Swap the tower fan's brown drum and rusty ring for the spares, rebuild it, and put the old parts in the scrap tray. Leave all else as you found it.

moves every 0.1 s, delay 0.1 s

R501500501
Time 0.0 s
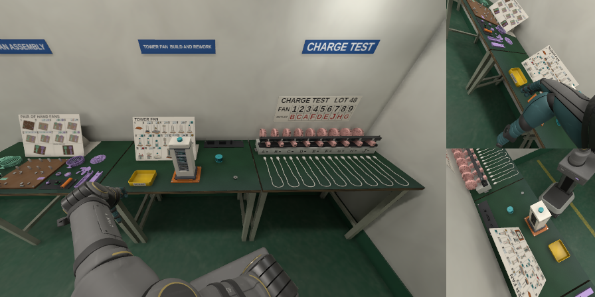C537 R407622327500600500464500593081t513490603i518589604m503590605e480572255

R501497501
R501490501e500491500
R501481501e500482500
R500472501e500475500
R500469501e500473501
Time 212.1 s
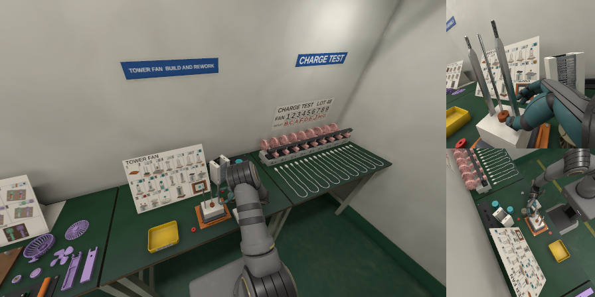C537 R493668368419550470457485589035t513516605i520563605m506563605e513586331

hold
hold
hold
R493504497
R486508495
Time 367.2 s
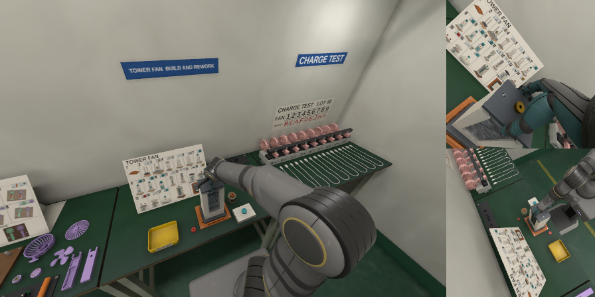C537 R483631363504600504466498594069t513501605i520582606m506583606e531551278

hold
hold
hold
hold
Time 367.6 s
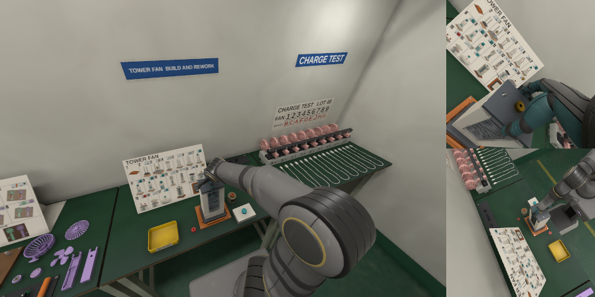C537 R483631363504600504466498594069t513501605i520582606m506583606e531551278

hold
R501499500
hold
hold
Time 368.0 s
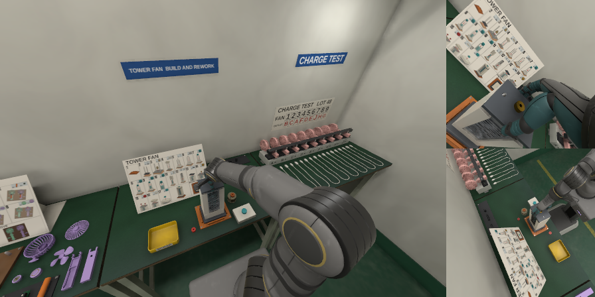C537 R483631363504600504466498594069t513501605i520582606m506583606e531551278

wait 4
R500500501
R499500502
hold
R499500502t503521500i499484501m499494500
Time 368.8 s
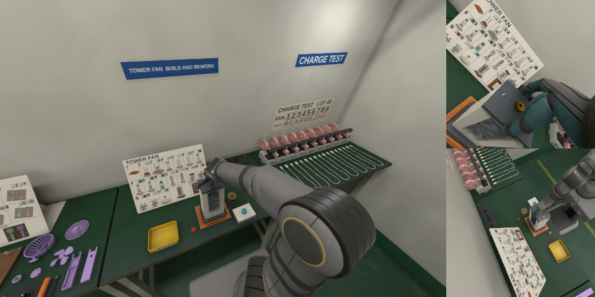C537 R483631363504600504466498594069t513501605i520582606m506583606e530551278

R499500501
hold
hold
hold
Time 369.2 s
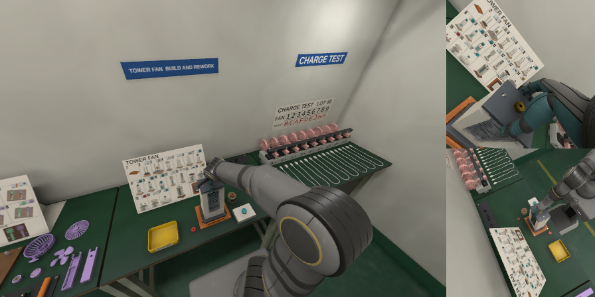C537 R483632363504600504466498594069t513500605i520581606m505582606e530551278

hold
R501500500
hold
R502500499
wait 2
